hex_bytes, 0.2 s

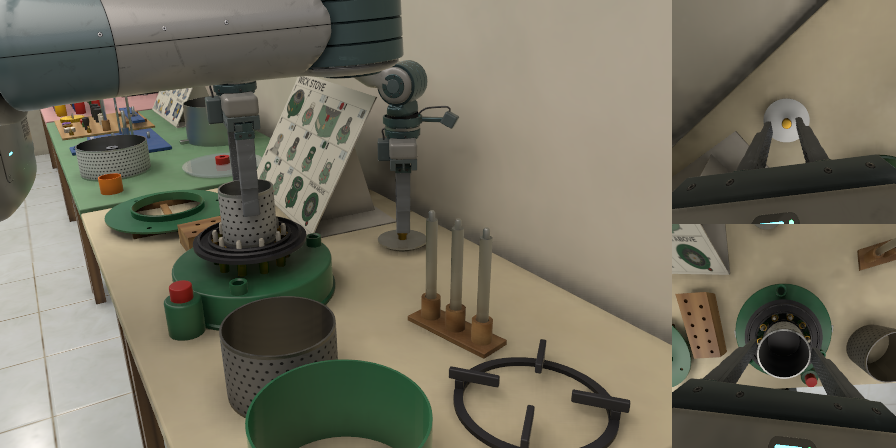R -156 310 919, 0 100 0, 27 0 -96, 100. L 107 429 1088, 0 100 0, -7 0 -100, 44. Base. Camera 1274, -2 37 93, 100 5 0

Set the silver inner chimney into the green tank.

8008008008008008003887F4800891800800800A89800800800
